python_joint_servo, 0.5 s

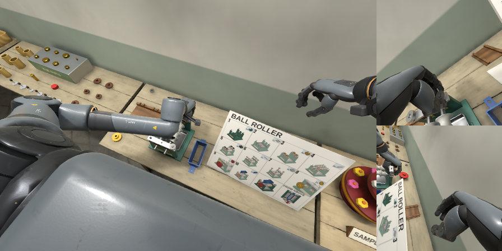R joints 18 64 -14 129 67 -72 10, 521 -215 1149, 1 -1 -100, 78 62 0, 21, tips 17 28 123, 25 66 125, 6 65 125, -13 40 67. L joints 23 62 -66 123 6 -64 82, 477 169 943, 1 1 -100, -100 -2 -1, 18, tips 17 -28 123, 25 -63 124, 6 -62 124, -13 -41 58. Torso joints 810. Base. Head 22 60. Camera 111 24 1548, 46 18 -87, 37 -93 0
right.servo_j([0.315, 1.124, -0.251, 2.244, 1.169, -1.248, 0.166])
right.gripper.move(0.021)
right.move_thumb(0.017, 0.028, 0.123)
right.move_index(0.025, 0.066, 0.125)
right.move_middle(0.006, 0.065, 0.125)
right.move_ring(-0.013, 0.040, 0.067)
left.servo_j([0.394, 1.084, -1.146, 2.141, 0.096, -1.110, 1.438])
left.gripper.move(0.018)
left.move_thumb(0.017, -0.028, 0.123)
left.move_index(0.025, -0.063, 0.124)
left.move_middle(0.006, -0.062, 0.124)
left.move_ring(-0.013, -0.041, 0.058)
torso.move(0.810)
base.move(0.000, 0.000, 0.000)
head.move(0.379, 1.051)

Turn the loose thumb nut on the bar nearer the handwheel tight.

right.servo_j([0.315, 1.124, -0.251, 2.242, 1.170, -1.248, 0.165])
right.move_ring(-0.013, 0.040, 0.066)
left.servo_j([0.415, 1.156, -1.163, 2.143, 0.148, -0.929, 1.281])
left.gripper.move(0.002)
left.move_thumb(0.023, -0.071, 0.102)
left.move_index(0.023, -0.040, 0.114)
left.move_middle(0.006, -0.041, 0.113)
left.move_ring(-0.013, -0.042, 0.056)
base.move(0.000, 0.000, -0.001)
